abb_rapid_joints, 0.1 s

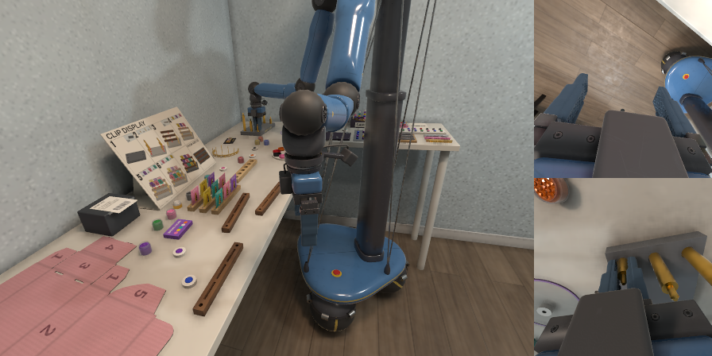R joints 37 10 83 0 -94 -102, 415 -471 46, 0 0 -100, 90 -43 0, 15. L joints 64 27 77 0 -104 -64, 307 677 146, 0 0 -100, 0 -100 0, 94. Torso joints 773. Base. Camera 373 1142 473, 1 -90 -43, -100 3 -7
T_ROB_R: MoveAbsJ [37.4,10.3,83.3,0.2,-93.6,-102.1], vmax, fine, tool0;
T_ROB_R: g_MoveTo 14.6;
T_ROB_L: MoveAbsJ [63.8,26.9,76.9,0.0,-103.7,-63.8], vmax, fine, tool0;
T_ROB_L: g_MoveTo 94.0;
Set_torso [772.9];
Set_base [0.0,0.0,0.0];

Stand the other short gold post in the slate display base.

T_ROB_R: MoveAbsJ [37.4,10.4,82.7,0.2,-93.0,-102.1], vmax, fine, tool0;
T_ROB_R: g_MoveTo 6.6;
T_ROB_L: MoveAbsJ [63.7,26.8,76.9,0.0,-103.8,-63.7], vmax, fine, tool0;
